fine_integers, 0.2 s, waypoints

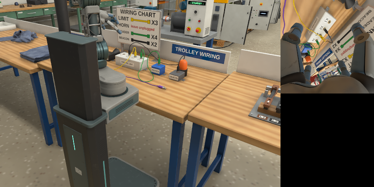R 447 343 1140, 65 -15 -74, 72 -17 67, 138, tips 0 -93 157, 93 0 158, 0 64 159, -93 0 158. Base. Camera -718 -719 1468, 73 51 -46, 58 -82 0
44736,34250,113965,19559,15555,5971,13830,0,-9310,15727,9330,0,15753,0,6419,15879,-9291,0,15757,0,0,0

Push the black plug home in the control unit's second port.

done
